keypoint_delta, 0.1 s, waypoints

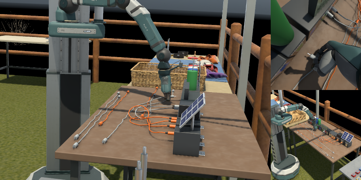R 204 470 2049, 23 80 55, -14 59 -80, 0, tips 17 37 105, 19 57 107, 6 45 63. Base. Camera 498, 1 21 98, 100 -4 0

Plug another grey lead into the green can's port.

R509503498501501499501501499t503521486i504480485m500500500 B500500500
